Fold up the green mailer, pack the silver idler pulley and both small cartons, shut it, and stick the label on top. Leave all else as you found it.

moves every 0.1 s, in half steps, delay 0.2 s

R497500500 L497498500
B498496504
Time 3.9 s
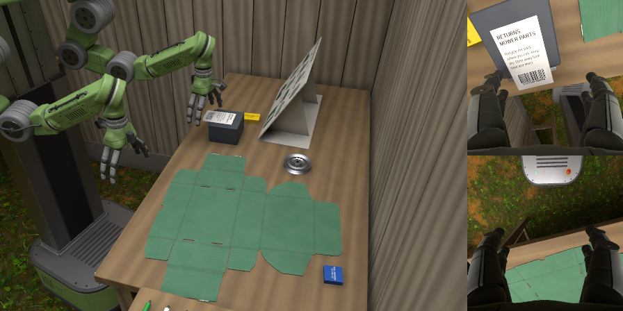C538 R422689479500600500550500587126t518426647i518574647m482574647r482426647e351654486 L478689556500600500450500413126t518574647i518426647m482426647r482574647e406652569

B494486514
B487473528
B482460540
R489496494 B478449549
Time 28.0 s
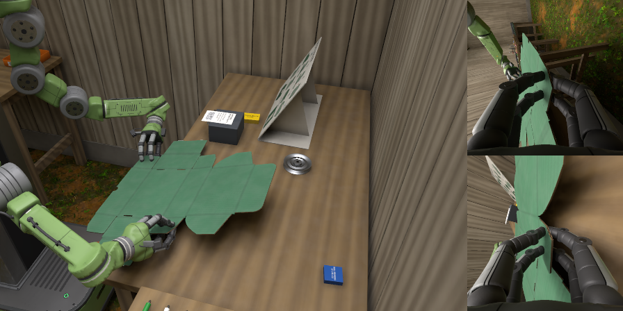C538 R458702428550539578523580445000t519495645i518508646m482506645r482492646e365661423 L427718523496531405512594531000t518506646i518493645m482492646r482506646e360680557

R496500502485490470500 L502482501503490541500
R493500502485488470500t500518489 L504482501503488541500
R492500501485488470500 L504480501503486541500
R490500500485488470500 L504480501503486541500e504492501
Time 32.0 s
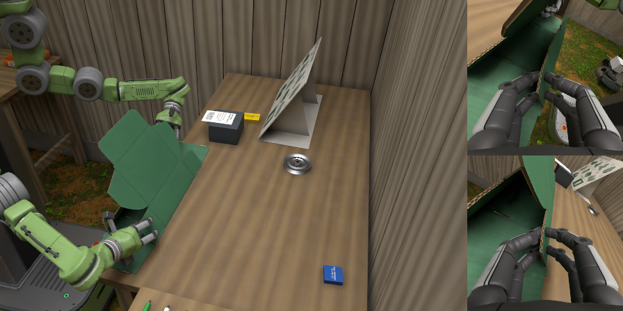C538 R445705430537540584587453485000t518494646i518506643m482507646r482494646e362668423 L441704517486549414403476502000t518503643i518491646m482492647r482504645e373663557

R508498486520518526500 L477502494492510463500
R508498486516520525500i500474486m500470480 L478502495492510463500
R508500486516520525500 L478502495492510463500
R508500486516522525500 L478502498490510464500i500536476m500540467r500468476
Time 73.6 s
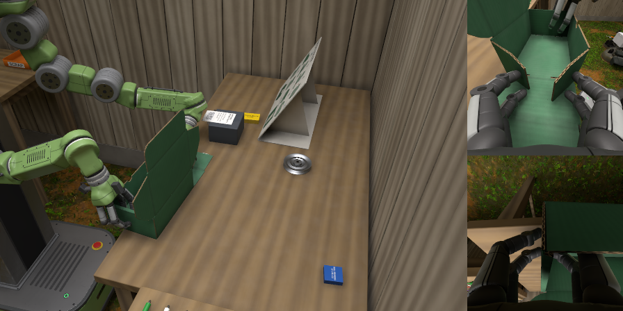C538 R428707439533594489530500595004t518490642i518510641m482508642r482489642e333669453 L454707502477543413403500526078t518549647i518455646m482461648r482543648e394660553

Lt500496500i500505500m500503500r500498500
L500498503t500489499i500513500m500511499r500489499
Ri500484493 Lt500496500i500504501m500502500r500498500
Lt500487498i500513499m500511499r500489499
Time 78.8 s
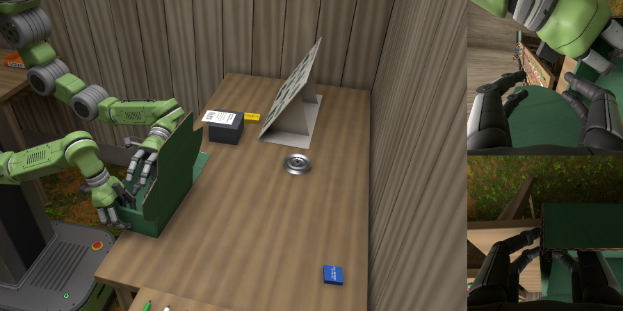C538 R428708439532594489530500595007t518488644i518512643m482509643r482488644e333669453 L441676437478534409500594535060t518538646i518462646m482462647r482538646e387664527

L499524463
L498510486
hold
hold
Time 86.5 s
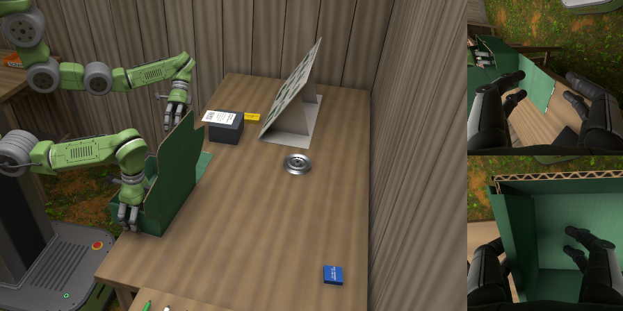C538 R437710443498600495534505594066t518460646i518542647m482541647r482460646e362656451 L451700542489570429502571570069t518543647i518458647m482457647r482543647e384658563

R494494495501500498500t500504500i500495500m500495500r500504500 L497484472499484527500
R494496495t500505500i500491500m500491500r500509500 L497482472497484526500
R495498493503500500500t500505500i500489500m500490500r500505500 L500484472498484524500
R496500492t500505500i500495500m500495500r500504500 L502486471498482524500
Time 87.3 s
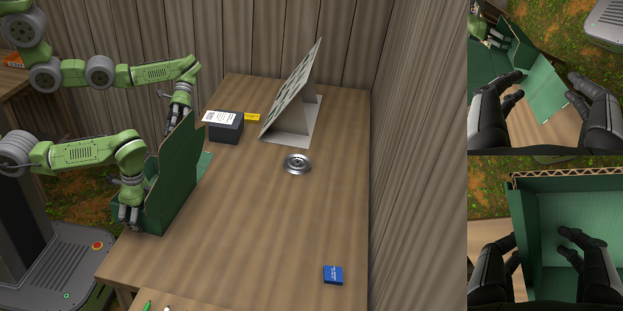C538 R437709442498600496534504594041t518471647i518528647m482528647r482471646e361656451 L451695531481564425463566566072t518544647i518456647m482456647r482544647e388651561

R495496493t500503501i500497501m500498501r500503501 L500490474498482524500
R497496495501500498500t500501502i500501503m500501503r500495502 L502496476500482526500t500506500i500495500m500495500r500506500
R497498495t500503501i500499501m500499501e500498497 L502500478500484526500e509508495
R496498492503500500500t500506498i500490497m500490497r500510497 L501504480500482526500e507516495
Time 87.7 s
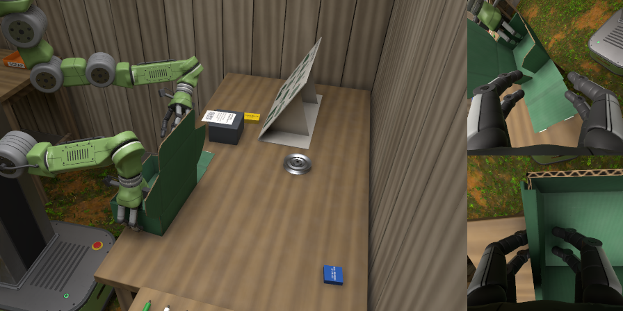C538 R436709440499600498534502594027t518478646i518520646m482521646r482478646e360656450 L452692525479559422441556559072t518544647i518456647m482456647r482544647e389648559

R496498492t500502500i500498500m500498500r500502500 L499508482501482524500
R497496495t500504500i500497500m500497500r500504500 L499510482503482525500
R497498498r500502501 L499514482503482525500
R497498498t500504501i500496501m500497501e501510498 L501514483503482522500e502500497
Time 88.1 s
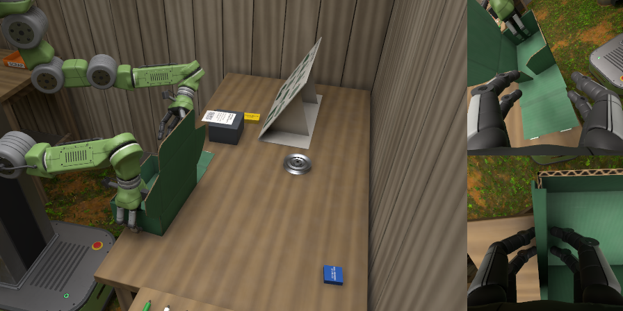C538 R436708439499600500534501594017t518482646i518515646m482516646r482481646e360656449 L452693521478556420425543551082t518550647i518451647m482451647r482549647e390650558

R497500498t500505500m500496500r500504500 L502514484503482522500
R497500498501500498500t500505500i500495500m500496500r500504500 L502514484501482524500
Rt500506500i500499500m500495500r500504501 L501514483503482525500
R495500496t500503500m500495500r500504500 L501514483504482524500
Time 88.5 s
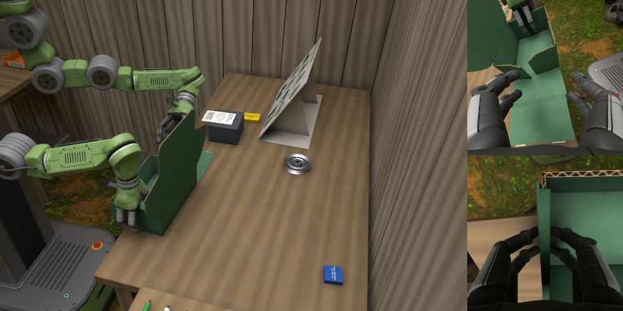C538 R436708439499600500534501594010t518487647i518513647m482514647r482484646e360657449 L453696517479554418413528541083t518550647i518451647m482451647r482549647e391650558

Rt500500499m500501500r500505500 L498514483504482524500
R497500498t500499499m500501499r500506499 L500514484501480524500
Rr500505500 L501514483501480524500
R497498498500498500500t500504498i500493497m500492497r500506497 L501514483501486518500
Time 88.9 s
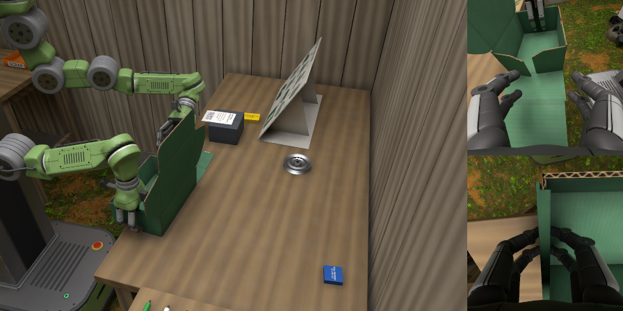C538 R435708438500600500534500594009t518489647i518513647m482512647r482488647e360657449 L454700514480552417405511530083t518550647i518451647m482451647r482549647e391651557

R493498497500494500500t500515494i500478490m500478490r500519490 L497514482500494510500
R489500494500490500500t500523488i500466480m500466481r500531480 L495514481498500503500
R488500493500490500500t500524486i500464476m500464477r500535476 L493516479
R491498495500492500500i500464477m500465478 L495512483497500500500
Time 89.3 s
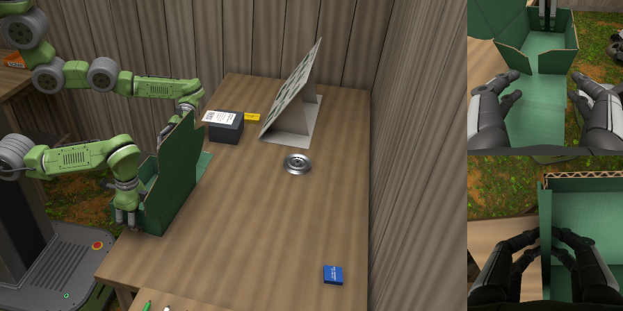C538 R435708438500600500531500595004t518491645i518511646m482511646r482490646e359658448 L454703510481549415402500522083t518550647i518451647m482451647r482549647e391652556

Rr500535477
L498500499498500499500
hold
hold
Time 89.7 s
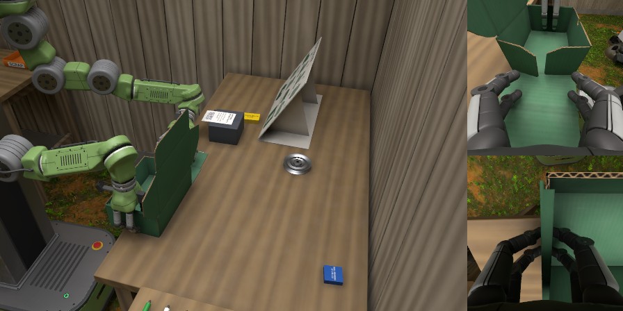C538 R433708437500600500527500596003t518492645i518511646m482510646r482491646e358658448 L454705507480548414403500522083t518550647i518451647m482451647r482549647e392653555

hold
R498498499
R497498498 L497496500
hold
hold
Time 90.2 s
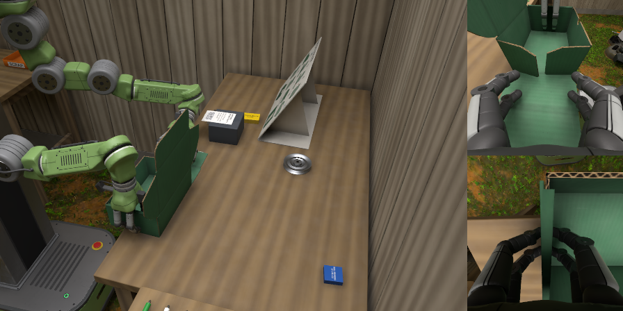C538 R433708437500600500527500596003t518492645i518511646m482510646r482491646e358658448 L454705508481548414403501522083t518550647i518451647m482451647r482549647e392653555

hold
R496498499500498500500t500527483i500459472m500460472r500539472 L495500491497502500500
R496498499500496500500t500528482i500458470m500459470r500540470 L492502484e501510493
R496498499500494500500i500458469r500541470 L492504478496502502500
R494500501500494500500 L492502475494502501500
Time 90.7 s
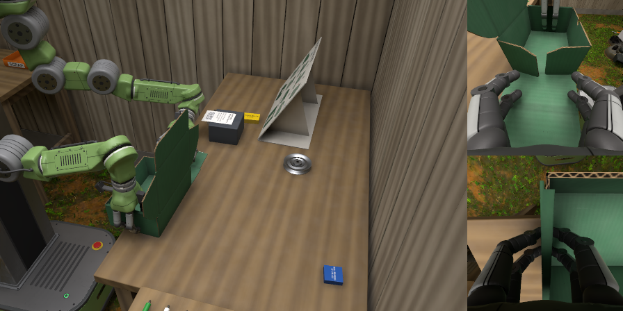C538 R433708436500600500526500596003t518492645i518511646m482509645r482491645e358658448 L453705507480547414403500523083t518550647i518451647m482451647r482549647e392654554

L492502463492502501500
L487504449490502503500
L488504442489504504500
L489502443490504503500
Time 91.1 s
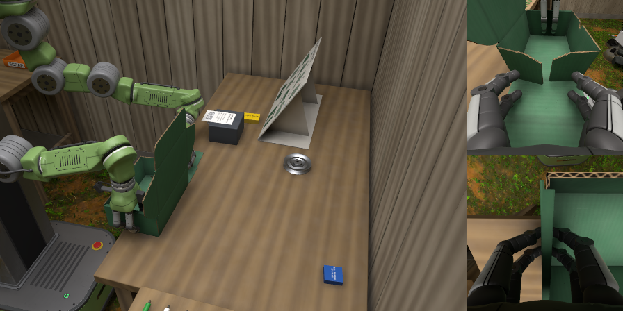C538 R433708437500600500524500597003t518492645i518511646m482509645r482491645e358659448 L452706502478544413403501524083t518550647i518451647m482451647r482549647e392655553

L491502447i500499500
L492500453t500499500
L492498458498500499500
L494498462t500500499
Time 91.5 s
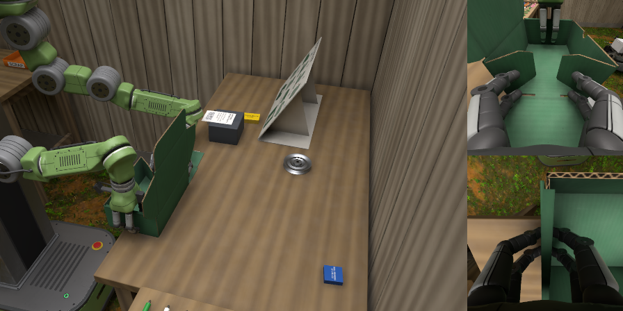C538 R433708436499600500524500597003t518492645i518511646m482509645r482491646e358659448 L450706489475538411404500527082t518550647i518452647m482451647r482549647e392657548

L496498476
L498496496t500500499i500499500m500501500r500499500
L506494538506498499500
L511490576510496497500t500500501
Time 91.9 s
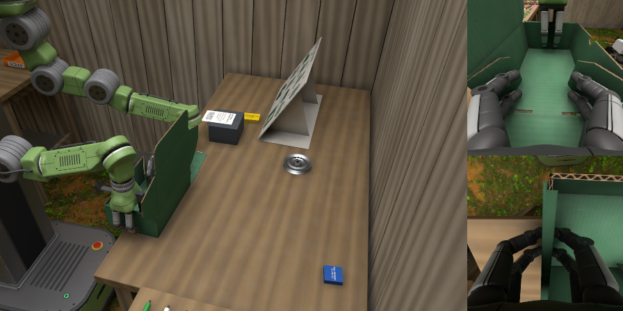C538 R433708436499600500524500597003t518492645i518511646m482509645r482490646e358659448 L449706483476537411404501527081t518549646i518452647m482451647r482549647e392658546

L514488598511496496500i500499499
Rt500522487i500466479m500468480r500533479 L511486598512498494500
Rt500508497i500487495m500488495r500513495 L508482586508504486500
R500498500500502500500t500499500i500501500m500500501r500500501 L504480572506512477500
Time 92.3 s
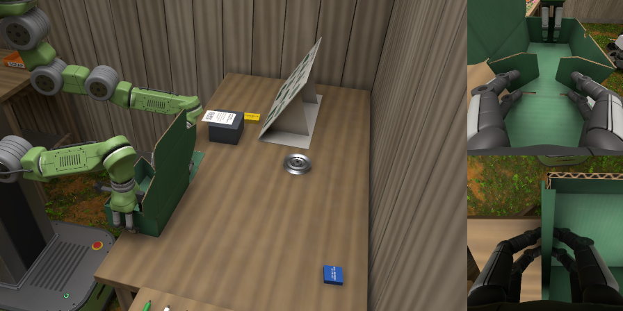C538 R433708437499600500524500597003t518492645i518511646m482509645r482491646e358659448 L452705498479543412403501524081t518548647i518451647m482452647r482549647e391655552

Rt500499500i500501500m500501500r500499500 L499478556502518471500
R502498501500502500500t500501499i500499499m500498499r500501499 L496476540499522469500
R499498502500502500500t500501499i500499499m500499499r500501499 L494478533499522469500i500500501
R499498502t500499499i500501499m500500499r500499499 L494478533499522469500
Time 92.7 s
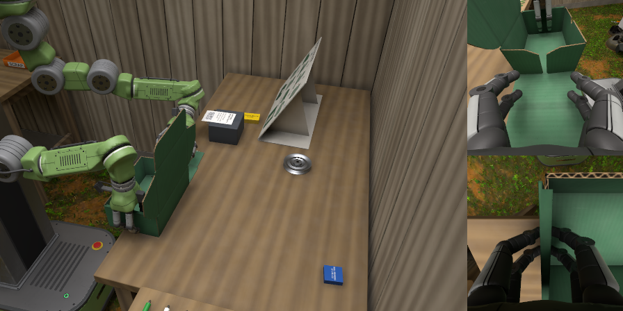C538 R433708437499600500525500597008t518490646i518513647m482512647r482489647e358658448 L453701512479549416407516532081t518548647i518451646m482452647r482549647e391653556

R499498502500502500500t500492500i500508500m500508500r500491500 L494478533499522469500
R500500503t500484500i500514500m500515499r500484499 L494478533498524468500i500501500
R501500506498502499500t500486501i500511501m500515500r500486500 L494478533498522468500
R501500506497502500500t500493500m500508500r500493500 L494480533499522469500t500498500i500502500m500503500r500498500
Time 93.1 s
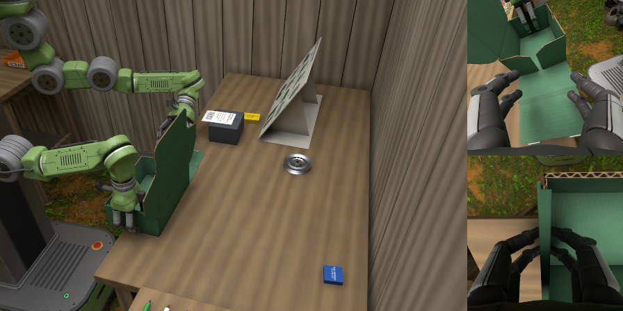C538 R433708437499600500526500597015t518485645i518516646m482515646r482485646e358658448 L452697519478554419419536546082t518548647i518451647m482452647r482549647e390651558

R501500506497500500500t500499501m500502501 L489486532501520467500t500492500i500507500m500508500r500493500
R501500506t500496501i500504500m500503501r500496501 L488492531501520467500t500499500i500501500m500502500r500499500
R499500507498500499500t500492501i500508500m500507501r500493501 L484500533501520467500t500491499i500514499m500514499r500487499
R499498507497500500500t500493500m500507500 L482504532502520466500t500501500i500502500m500502500r500499500
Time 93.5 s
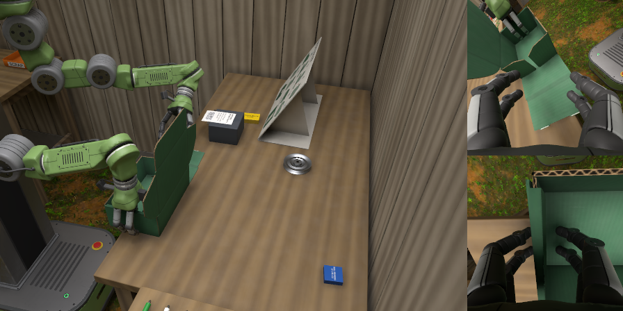C538 R434709438499600498526502596034t518475646i518525647m482526646r482475646e359658449 L451694526479558421437554556074t518544647i518455647m482456647r482545647e388651560

R501500506 L481510533503518467500t500497500i500505500m500504500r500496500
R501500506 L481512533503518467500t500496500i500506500m500506500r500494500
R501500506497500500500 L479514532503518467500t500482497i500524495m500524495r500475495
R501500506t500498500i500503500m500502500r500497500 L479512532502518466500t500499500i500501500m500500501r500499500
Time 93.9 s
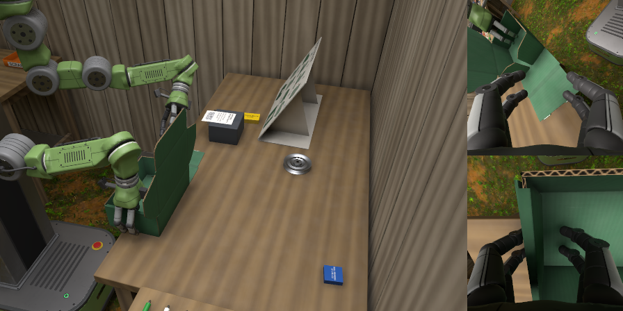C538 R434709440499600497526503596049t518467647i518532647m482532647r482468647e359658450 L448695533484564425460565564066t518542647i518460647m482461646r482541647e382654561

R499500504t500492500i500508500m500508500r500492500 L481512531502518466500t500502500m500494500r500505500
R498500506r500492500 L479512532503518467500m500487502
R499500507497500500500 L479514532503518467500
R501500506 L481512531502518468500
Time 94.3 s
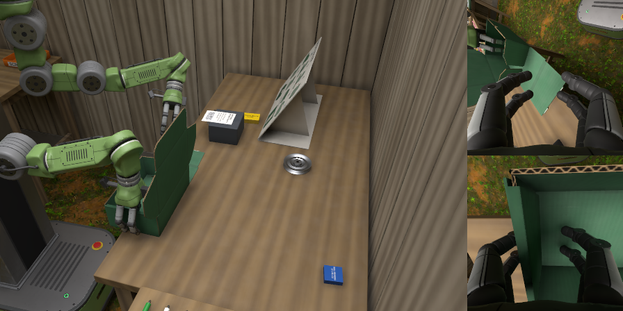C538 R435709441498600496526505596058t518463647i518537647m482536647r482464647e359658450 L445698540491568428485571569056t518537646i518466646m482466646r482535646e376659562

R501500506497500500500 L488508518501512480500
R501502506
R501502506497500500500
R499502504
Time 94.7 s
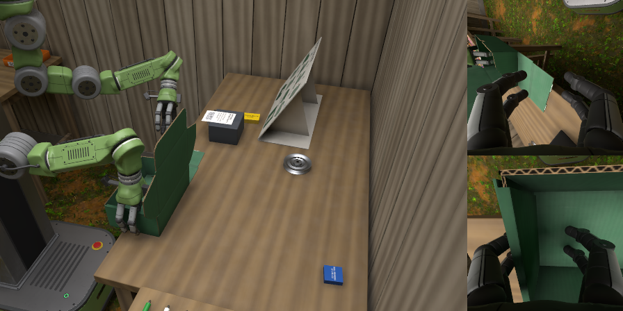C538 R435709442498600494526507596065t518460647i518540647m482540647r482460647e360658451 L442701545496570429505571570060t518538646i518463647m482462647r482538646e372663562

R498504503
R499510502
R498512499
R497516498
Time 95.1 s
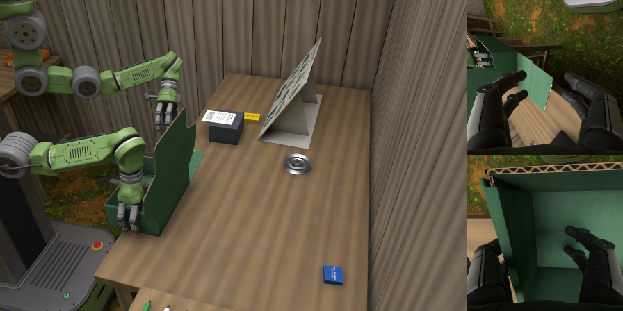C538 R435710443498600493526508596065t518460647i518540647m482540647r482460647e360659452 L442701545496570429505571570060t518538646i518463647m482462647r482538646e372663562

R497518498
Ri500502501
R497516498m500502501
Ri500503501m500503501
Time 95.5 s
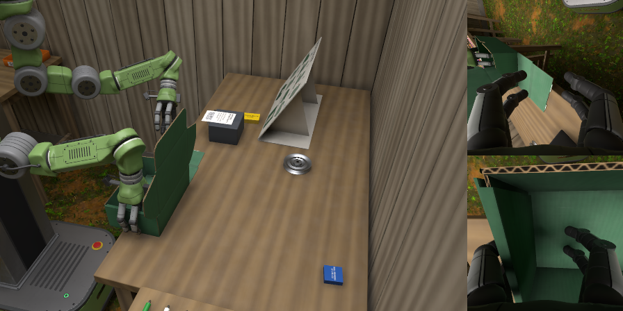C538 R435710443499600494526506596064t518460647i518539646m482539646r482460647e360659452 L442701545496570429505571570060t518538646i518463647m482462647r482538646e372663562

L498498499
Ri500504502
Rm500504502 L504518508497500500500
Ri500504502 L514552527490500500500
Ri500504502 L518578538484502500500
